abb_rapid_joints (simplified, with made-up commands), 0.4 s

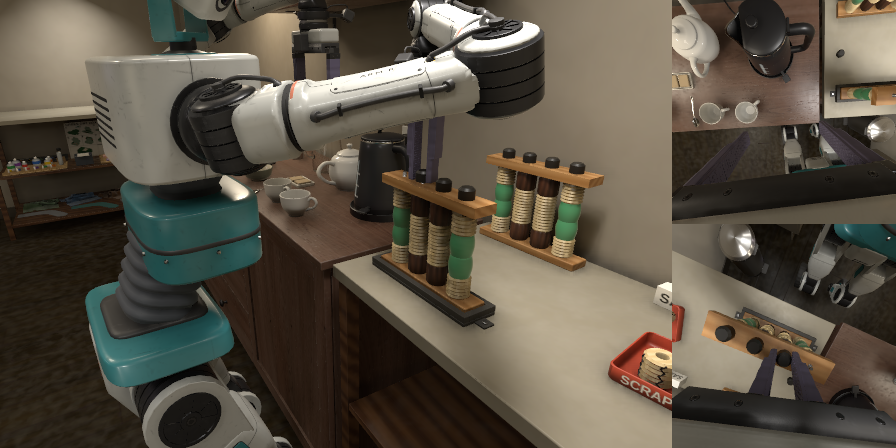R joints 106 47 -86 108 106 -102 -127, 415 -200 224, 0 0 -100, -19 98 0, 27. L joints 127 35 -96 99 123 -100 66, 400 140 314, 0 0 -100, 0 -100 0, 128. Torso joints 347. Base. Camera -153 -771 443, 51 78 -37, 83 -56 -2
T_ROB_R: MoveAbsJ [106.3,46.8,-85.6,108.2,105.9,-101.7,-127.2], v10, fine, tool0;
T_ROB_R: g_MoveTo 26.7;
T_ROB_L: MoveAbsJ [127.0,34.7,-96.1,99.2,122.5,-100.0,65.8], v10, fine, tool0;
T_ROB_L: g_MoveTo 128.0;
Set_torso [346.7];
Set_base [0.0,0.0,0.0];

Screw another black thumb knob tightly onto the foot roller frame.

T_ROB_R: MoveAbsJ [110.0,46.8,-90.3,108.2,107.5,-99.2,-74.6], v50, fine, tool0;
T_ROB_R: g_MoveTo 0.0;
Set_base [-0.2,0.0,0.0];
